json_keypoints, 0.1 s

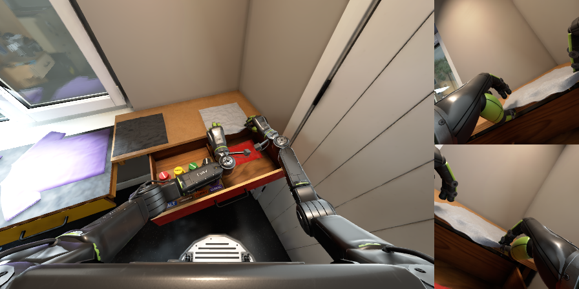R 685 -165 120, 65 38 -66, 62 23 75, 0, tips 14 40 125, 25 47 125, 9 52 126, -10 43 56, -22 42 51. L 622 2 132, 80 16 -57, -54 -21 -81, 31, tips 15 -22 124, 24 -69 125, 7 -66 126, -10 -40 66, -21 -39 59. Base. Head 0 50. Camera 99 -1 653, 64 0 -77, 0 -100 0
{"right": {"points": [607.4, -210.9, 198.6, 679.0, -167.3, 112.1, 691.4, -162.6, 127.0], "thumb": [14.5, 40.5, 124.5], "index": [25.3, 47.1, 124.7], "middle": [9.0, 52.1, 126.5], "ring": [-10.0, 43.1, 56.0], "little": [-21.8, 42.0, 51.1]}, "left": {"points": [525.9, -16.9, 201.2, 608.4, -2.9, 111.5, 635.9, 7.9, 152.9], "thumb": [15.1, -21.6, 124.3], "index": [23.8, -69.2, 125.4], "middle": [6.5, -65.8, 125.8], "ring": [-10.1, -40.3, 66.2], "little": [-21.5, -38.7, 59.3]}, "base": [0.0, 0.0, 0.000], "head": [0.001, 0.873]}

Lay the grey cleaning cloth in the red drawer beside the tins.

{"right": {"points": [607.2, -210.3, 195.9, 678.1, -166.6, 108.9, 690.7, -161.9, 123.8], "thumb": [17.3, 62.1, 115.3], "index": [20.4, 37.3, 120.1], "middle": [5.6, 39.5, 120.1], "ring": [-10.2, 43.4, 55.8], "little": [-21.4, 42.0, 51.1]}, "left": {"points": [524.3, -17.2, 199.9, 608.3, -3.0, 112.7, 631.6, 6.3, 147.0], "thumb": [15.1, -25.6, 124.3], "index": [23.8, -64.2, 125.4], "middle": [6.5, -59.8, 125.8], "ring": [-10.1, -40.3, 66.4], "little": [-21.2, -38.7, 59.3]}, "base": [-0.1, 0.1, 0.000], "head": [0.004, 0.872]}
